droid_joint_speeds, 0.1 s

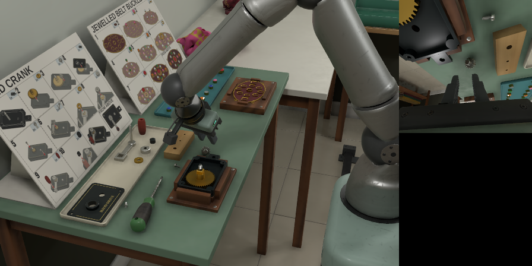R joints -8 25 1 113 -36 61 -44, 468 -51 62, -13 -53 -84, 97 -24 0, 24. Torso joints 463. Camera 129 976 729, 28 -81 -52, -95 -32 -1

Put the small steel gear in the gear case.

[-0.19, -0.23, 0.01, 0.53, -0.99, -0.53, -0.22, 0.78, 0.000]
